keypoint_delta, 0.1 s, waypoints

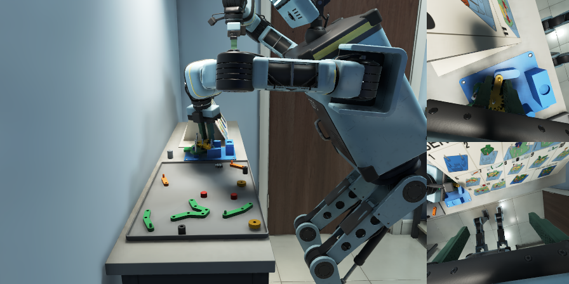R 78 36 1352, 0 100 0, 5 0 100, 110. L -28 311 1181, 12 98 18, 82 0 -58, 22. Base. Camera 1181, -1 27 96, 100 3 0

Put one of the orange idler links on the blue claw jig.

L500480501504500495496500501 B500500500
